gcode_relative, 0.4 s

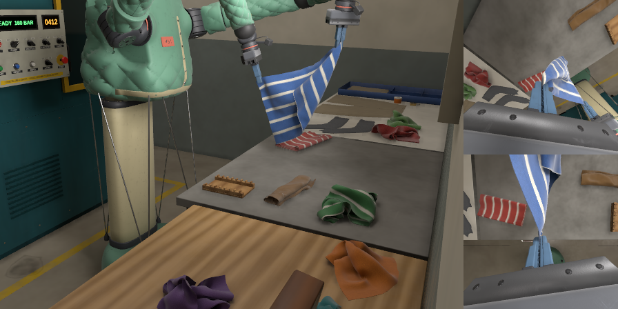R 554 42 1110, 31 9 -95, 26 -97 -1, 2. L 854 75 1264, -9 10 -99, -78 -62 1, 2. Base. Camera 1350 -1549 1393, -47 82 -32, 86 51 2

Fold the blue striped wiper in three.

T1 G91 G1 X-14.1 Y-26.2 Z8.6 A-1.5 B4.6 C-4.0 S0.0
T2 G91 G1 X5.4 Y-29.7 Z-28.4 A1.8 B2.3 C15.2 S0.0
